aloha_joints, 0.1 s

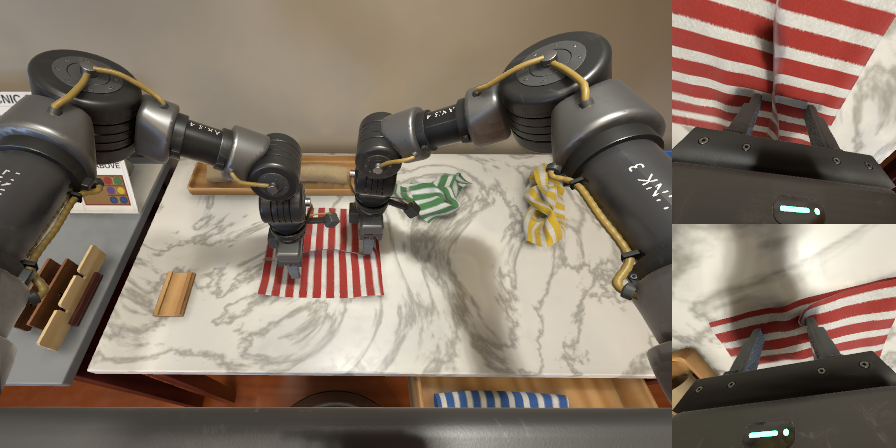R joints 92 3 -126 84 -55 6 83, 527 -73 843, 0 0 -100, -100 2 0, 60. L joints 89 9 -120 100 -60 -6 89, 464 91 841, 0 -1 -100, -100 1 0, 60. Torso joints 776. Base. Head 0 54. Camera 123 0 1462, 58 0 -81, 0 -100 0
[1.562, 0.162, -2.087, 1.741, -1.055, -0.096, 1.545, 0.55, 1.613, 0.045, -2.199, 1.465, -0.956, 0.105, 1.456, 0.54, 0.776, 0.000, 0.000, 0.000, 0.001, 0.950]

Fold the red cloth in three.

[1.564, 0.174, -2.089, 1.741, -1.053, -0.095, 1.533, 0.55, 1.614, 0.045, -2.199, 1.465, -0.956, 0.105, 1.456, 0.54, 0.776, 0.000, 0.000, 0.001, 0.004, 0.950]
